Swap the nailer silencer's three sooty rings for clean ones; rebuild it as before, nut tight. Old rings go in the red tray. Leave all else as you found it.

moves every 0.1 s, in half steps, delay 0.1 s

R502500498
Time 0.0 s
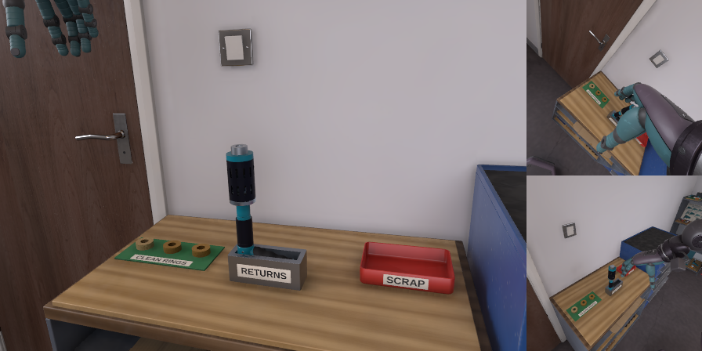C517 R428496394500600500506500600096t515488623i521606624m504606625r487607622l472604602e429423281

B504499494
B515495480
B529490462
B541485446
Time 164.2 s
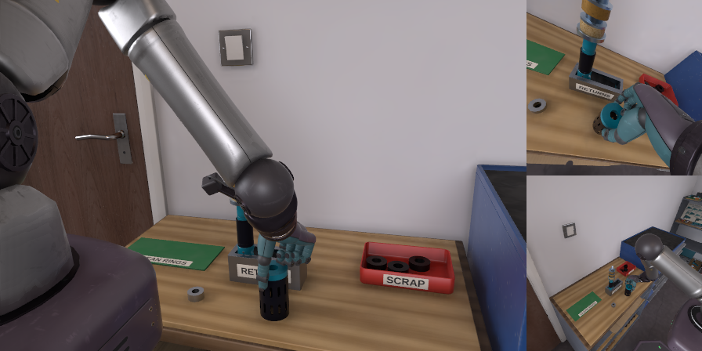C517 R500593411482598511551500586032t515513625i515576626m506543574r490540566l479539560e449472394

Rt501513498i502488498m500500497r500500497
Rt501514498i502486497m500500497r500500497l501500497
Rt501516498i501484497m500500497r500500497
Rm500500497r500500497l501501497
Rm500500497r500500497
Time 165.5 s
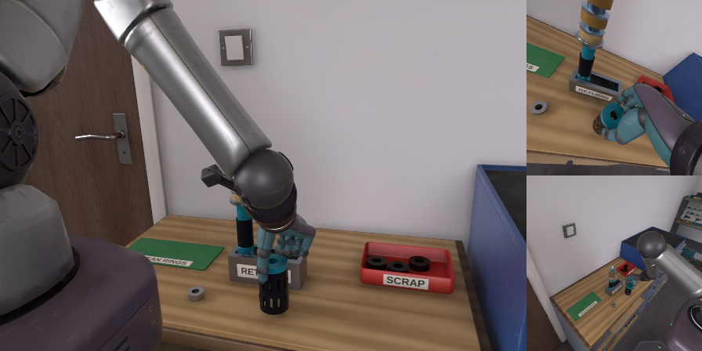C517 R500588411482598511551500586030t515514624i514575625m506544564r490541557l479540552e448467391

R495358508
R495356512r500502499
R492356517
R492358525
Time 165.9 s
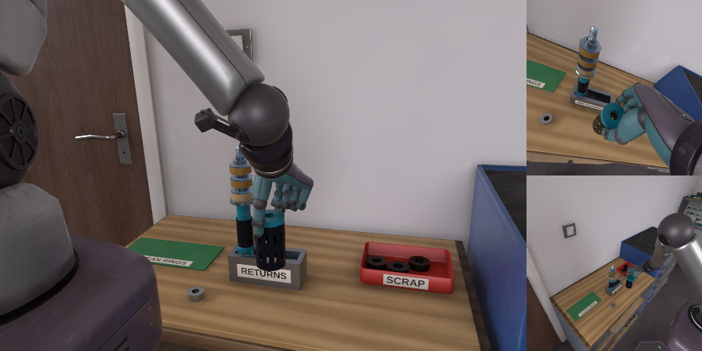C517 R499566412482598511551500586031t515514624i514575625m506545563r490542556l478541551e444447376

R487358533
R484362541
R479366548e464460412
R476374562e457480444
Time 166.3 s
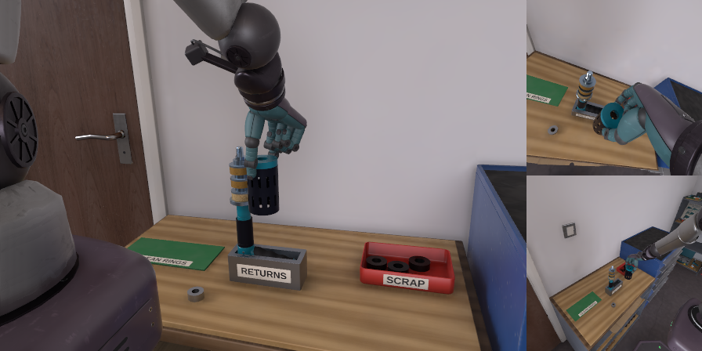C517 R497543418482598511551500586031t515514624i514575625m506545563r490543556l478541551e440432355

R469386575e450496473
R464406589e451510506
R459436601
R461476593
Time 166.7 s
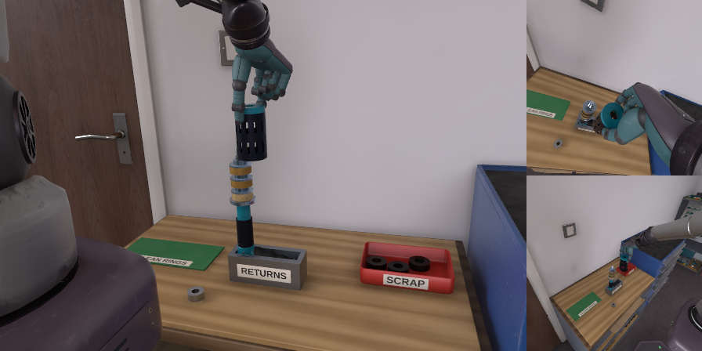C517 R492524430482598511551500586031t515514624i514575625m506545563r490543556l478541551e433430348

R469516569
R482544541
R495554516
R500546502
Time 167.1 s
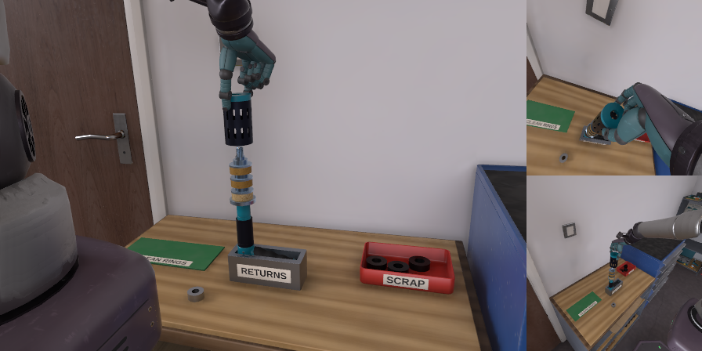C517 R487524443482598510551500586031t515514625i514575625m506545563r490543556l478541551e429435357

hold
hold
hold
hold
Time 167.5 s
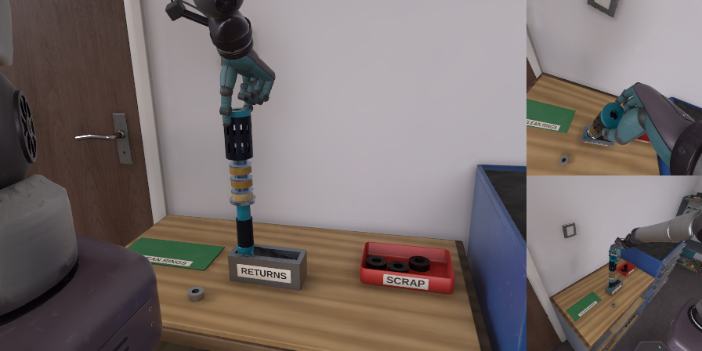C517 R487529443482598511551500586031t515514624i514575625m506545563r490543556l478541551e430436359

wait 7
R502500496
R504502496
R504504496t500516497
R504508498
R502512498
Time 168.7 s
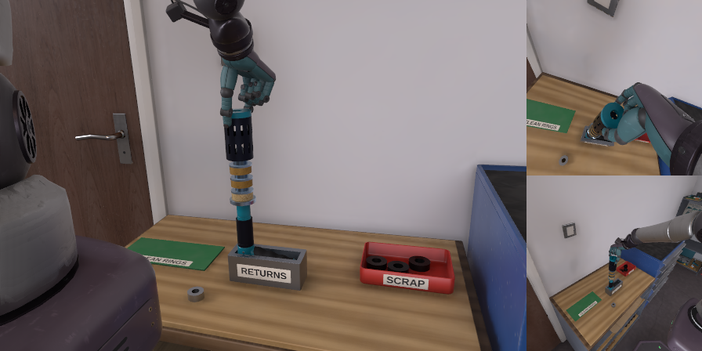C517 R487530443482598511551500586031t515514624i514575625m506545563r490543556l478541551e430436359

R502514498
R502514496
R500512496
R500514496e497506510
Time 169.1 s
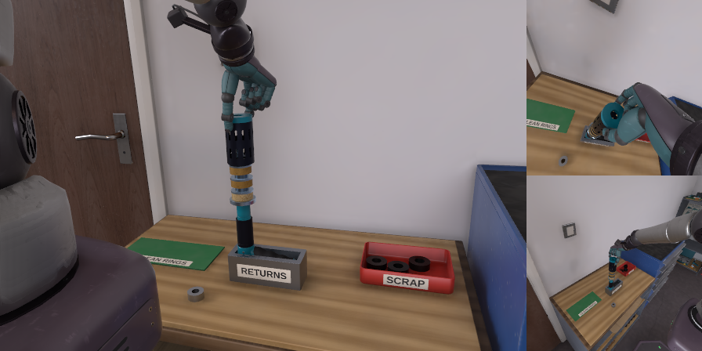C517 R487532444482598511551500586031t515514624i514575625m506545563r490543556l478541551e431436360

R500514496
R502514498
R502514498
R502512498
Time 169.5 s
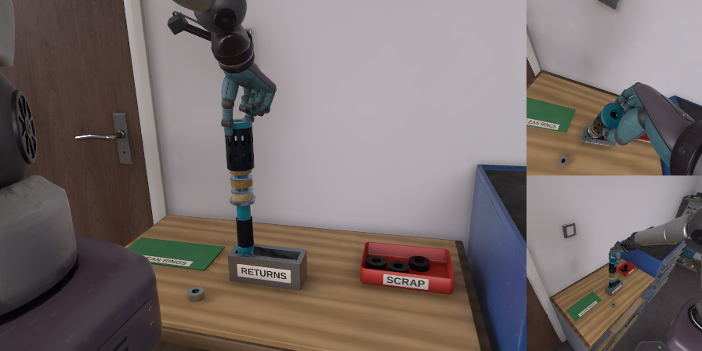C517 R487535444482598511551500586031t515514624i514575625m506545563r490543556l478541551e431437362

R502512496
R500512496
R500514496
R500514498
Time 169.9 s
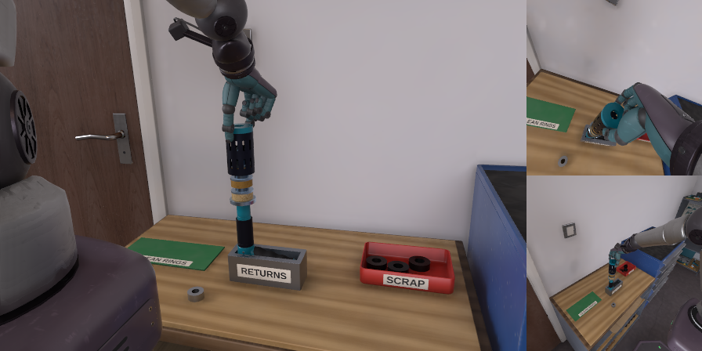C517 R487537443482598511551500586031t515514624i514575625m506545563r490543556l478541551e432438363

R502514498
R502514498
R502514496
R500514496
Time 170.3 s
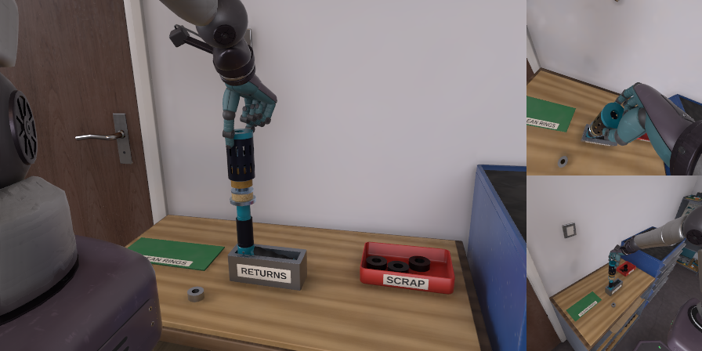C517 R487540444482598511551500586031t515514624i514575625m506545563r490543556l478541551e433438363

R500512498
R500512498
R500512498
R502514496
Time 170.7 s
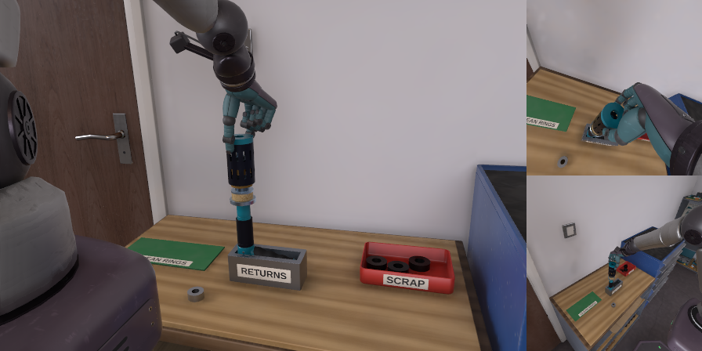C517 R487542444482598511551500586031t515514624i514575625m506545563r490543556l478541551e433439365

R502514496
R502514496
R500514498
R500514498
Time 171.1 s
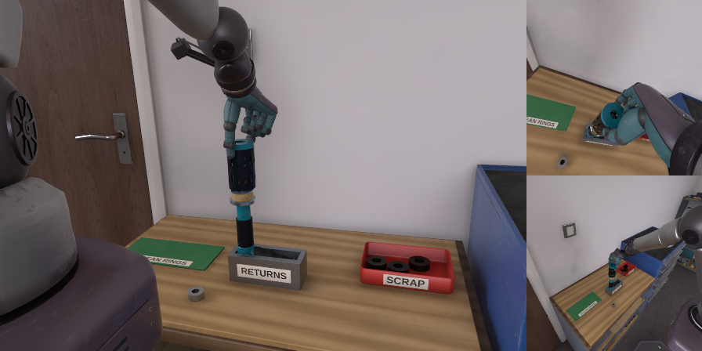C517 R487545444482598511551500586031t515514624i514575625m506545563r490543556l478541551e434440366

R500514498
R502514496
R502512496
R502512496
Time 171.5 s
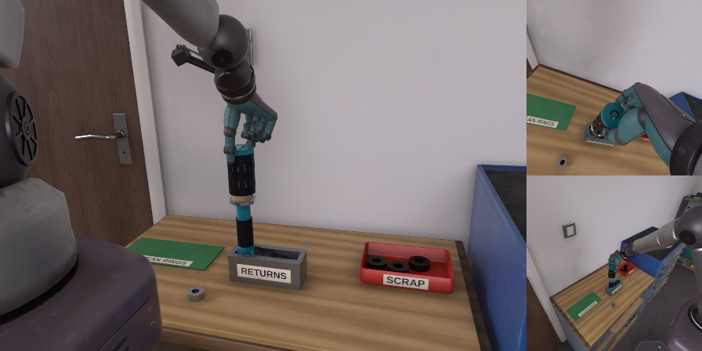C517 R487547444482598511551500586031t515514624i514575625m506545563r490543556l478541551e435441367

R500512498
R500512498
hold
R500506496
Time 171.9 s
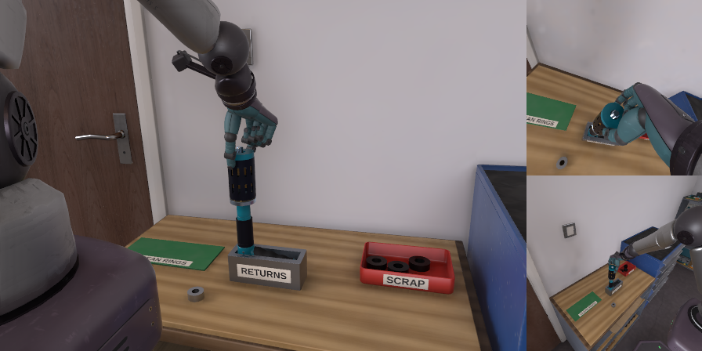C517 R487549444482598511551500586031t515514624i514575625m506545563r490543556l478541551e436441368

R500504496
hold
hold
R502502498
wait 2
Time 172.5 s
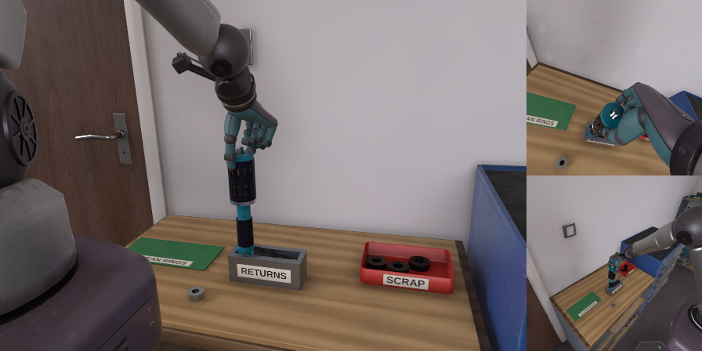C517 R487550443482598511551500586031t515514624i514575625m506545563r490543556l478541551e436441369

R500498496
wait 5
Rt500508500i501491499
Rt500501500i500499500
Rt500498500i500502500
Rt500497500i500504500
Rt500492500i500511500m500499502r500499502l500499501
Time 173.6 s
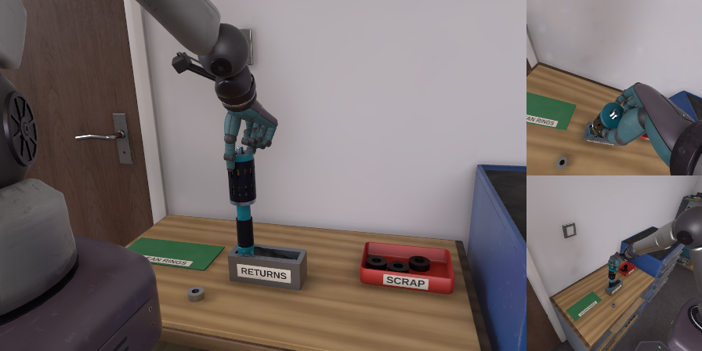C517 R487550443482598511551500586033t514513624i514576625m506545563r490543556l478541551e436441368

Rm500499506r500498504l500499503
Rt501497500i501506500r500497505
Rt501501500i501501500m500500506r500499506l501499505
Rm500500505r500499504
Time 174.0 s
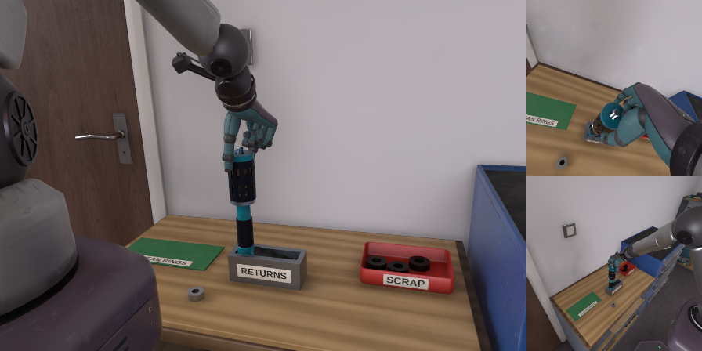C517 R487550443482598511551500586045t515506624i515587625m506543568r490541560l478540554e436441368

Rt500501500m500500504r500500504l500500503
Rl500500502
Rm500500501r500500502l500500502
Rm500500501
hold
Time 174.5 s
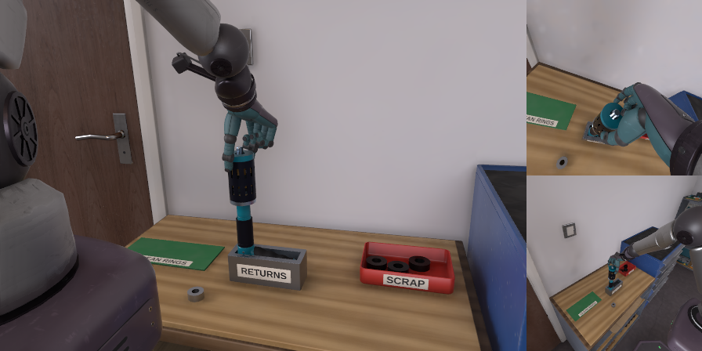C517 R487550443482598511551500586043t515507624i515587625m506543574r490540566l478540559e436441368

R500496498
R500478498
R500454498
R500434496
R495426491500498498500
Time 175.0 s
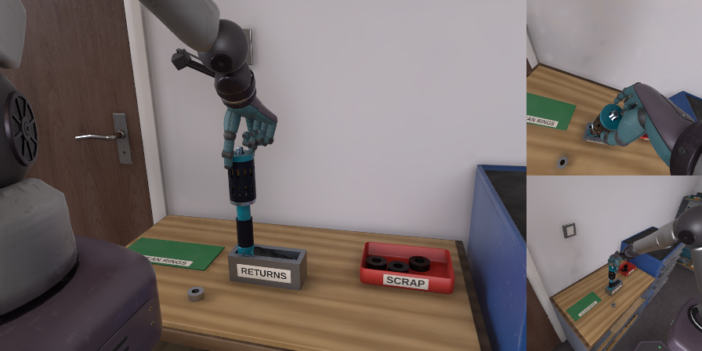C517 R487546444482598511551500586043t515507624i515587625m506543574r490540566l478540559e435439365

R474434476498490496500
R446450459499480494500
R423488443499472492500e490462429
R414526436499468490500
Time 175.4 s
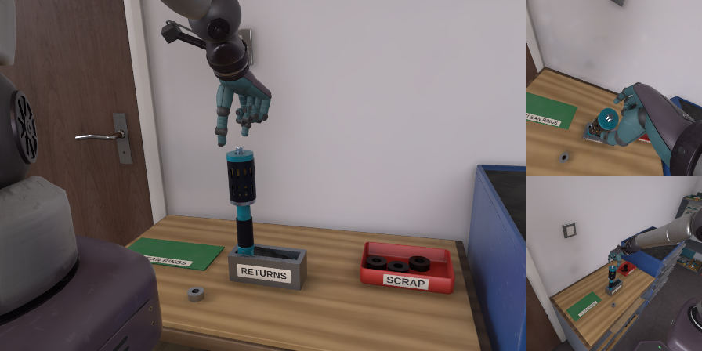C517 R483537441484598510547499588043t515507624i515587625m506543574r490540566l478540559e433435358

R419568440497466490500
R430596449497466490500e510506517
R446616459497466490500e495532558
R459626468497464490500e472556588
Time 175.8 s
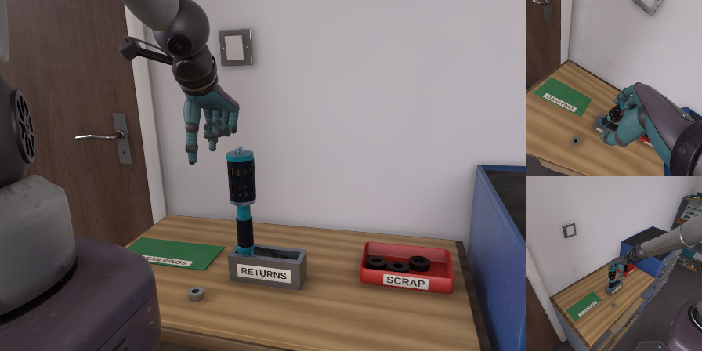C517 R469547431488599505528498596043t515507624i515587625m506543574r490540566l478540559e433433354

R470630475497464488500e460578609
R478632482499464488500
R483632486499466488500
R489634489499466488500
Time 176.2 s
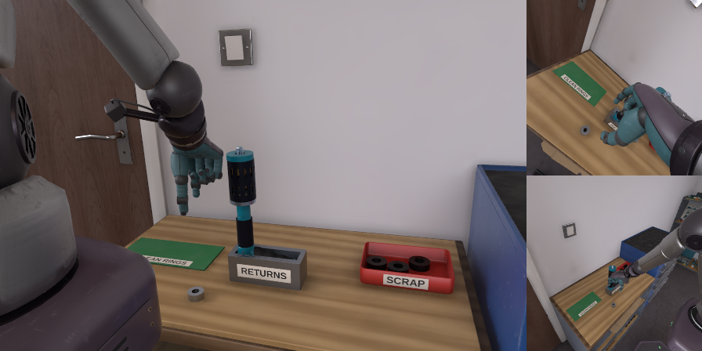C517 R464565427493600502510499599043t515507624i515587625m506543574r490540566l478540559e429442368

R493632493499470490500
R495630493499476492500
R498610496500486496500
R500584496
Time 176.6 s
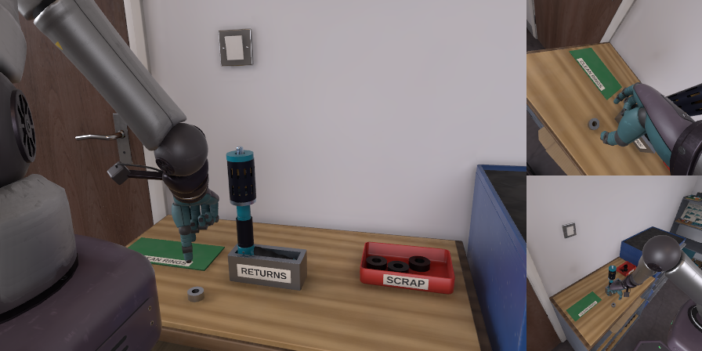C517 R462587426499600500492500600043t515507624i515587625m506543574r490540566l478540559e423462385

R502550496
R500524496
hold
hold
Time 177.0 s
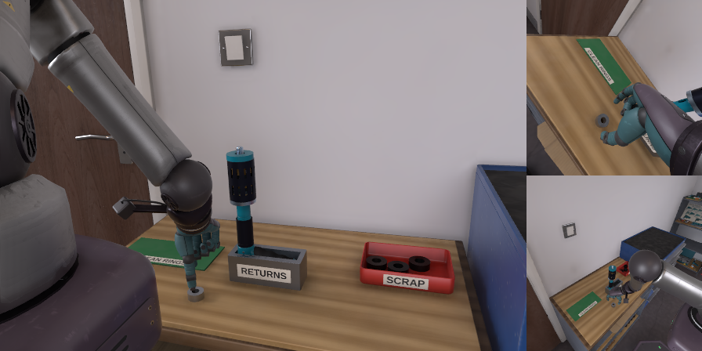C517 R462599426500600500490500599043t515507624i515587625m506543574r490540566l478540559e422473391

hold
hold
Rt500498500i501502500m500500503
Rt500493501i503508501m499504520
Rt500486500i506512500m498521540
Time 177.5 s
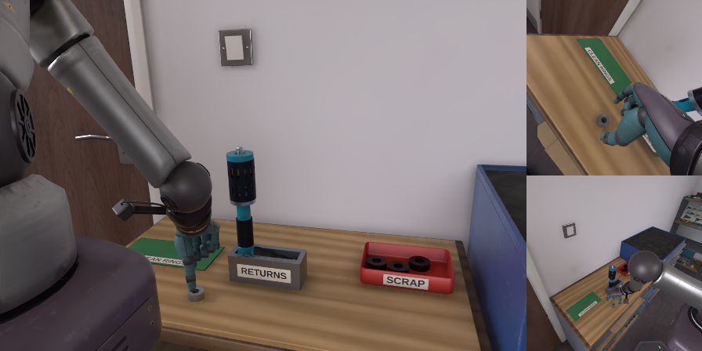C517 R462599426500600500490500599045t515506624i516588626m506543577r490540566l478540559e422474391

Rt500484499i506515499m500553544
Rt500488498i505511498m501552527
Rm502539508
Rm501517500
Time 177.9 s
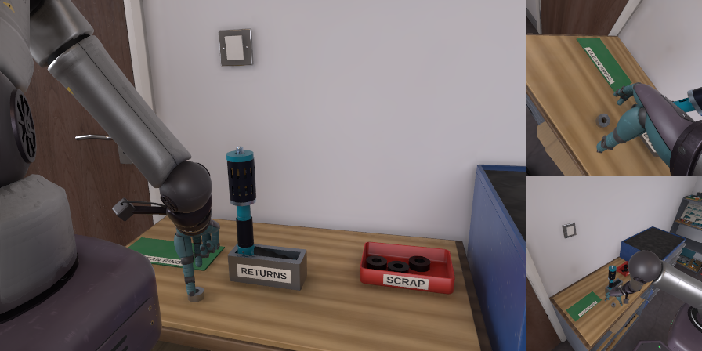C517 R462599426500600500490500599096t515489623i523605624m506595625r490540566l478540559e422474391

hold
R502500498t500504501i500494501m500495500
R504514496t500512501i500485501m500488500
R505528494500498500500t500515501i500486501m500488500
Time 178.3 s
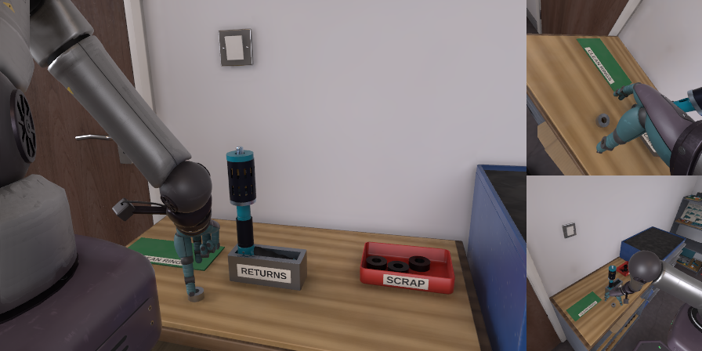C517 R462599426500600500490500599096t515490624i523601625m506602625r490540566l478540559e422474391

R505538494t500513500i500489500m500488500
R502536496t500512500i500489500m500488500
R502534498t500513500i500489500m500488500
R500530498t500513500i500489500m500488500
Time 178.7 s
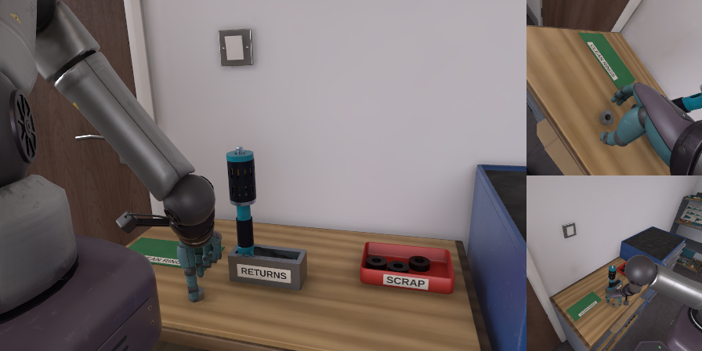C517 R463605425500600500489500599061t515508624i523584626m506585625r490540566l478540559e422479393

R500522498t500501500i500499500m500499500
Rt500505499i500497499m500497499r500500499l501500499
R502502498t500503500i500496500m500496500r500500501l501499500
Rr500500501
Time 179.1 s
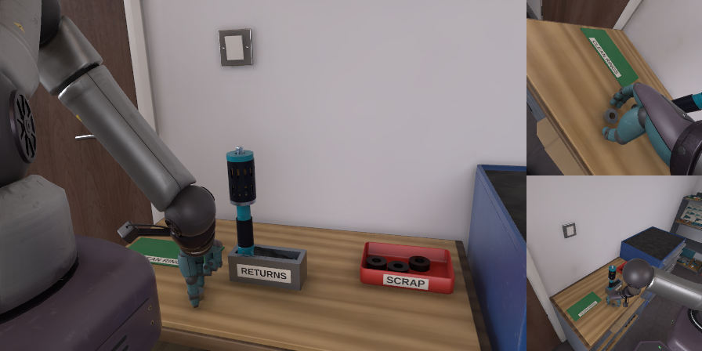C517 R463608425500600500489500599046t515517624i523577625m506578625r490540566l479539559e422483395

Rt500503500i500496500m500496500l500500501
Rt500504500i500495500m500495500
Ri500495500m500495500
Rt500504500i500495500m500495500r500500499
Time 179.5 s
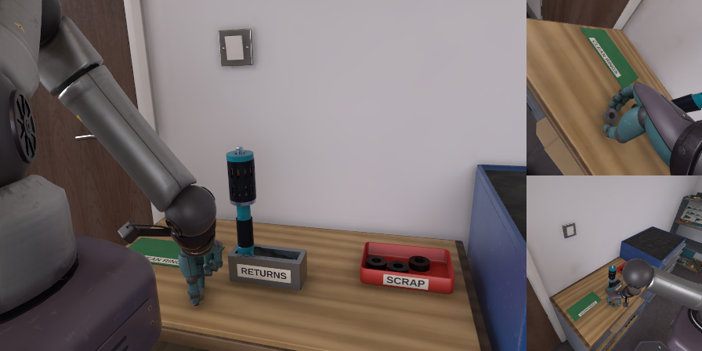C517 R463608425500600500489500599035t515521624i523571625m506571625r490540567l479539560e422483395

Rt500504500i500495500m500495500
Rt500504500i500495500m500495500
Rt500504500i500499500m500495500
Rt500499500m500495500
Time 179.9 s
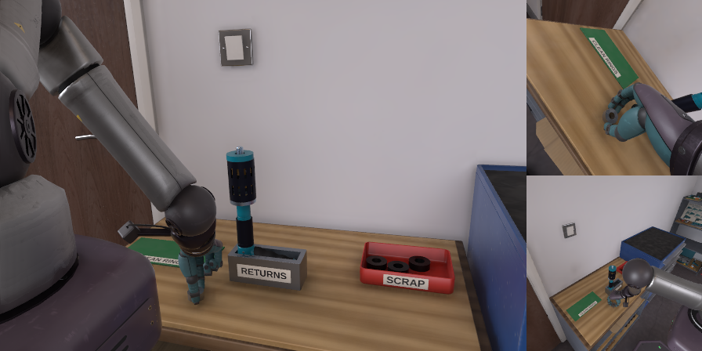C517 R463608425500600500489500599027t515524624i524566626m506565625r490540566l479539560e422483395

Rt500504499i500496499m500499499
Rt501511497i499493498m500497498r500500498l500500498
Rt500511498i500495499r500500497
Rt501511498i499495499m500496499r500500497l501500497
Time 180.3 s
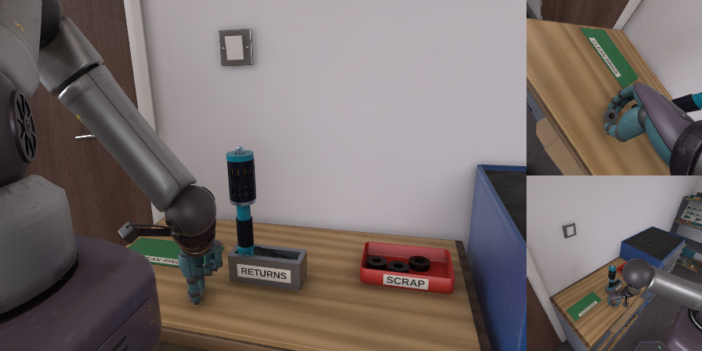C517 R463608425500600500489500599025t515525624i524565625m506564625r490540564l479539558e422483395

Rt501511498i499494499r500500497
Ri499493498m500495498r500500497l501501498
Rt501511497r500500497l500500498
Rt501512497r500500497l500500498
Rl500500498
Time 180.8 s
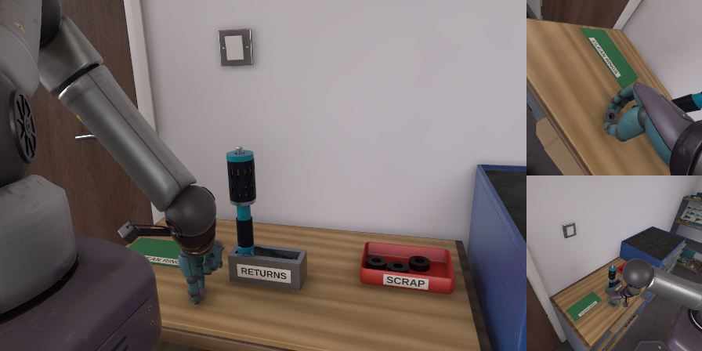C517 R463608425500600500489500599025t515525624i524565625m506564625r490540560l479540555e422483395

Rt501513497r500501497l500501498
R500488498500494500500l500501498
R500466498500484500500i499493498l500501498
R502436500500466500500t502514497m500495498r499501499
R502404500500450500500l500501499
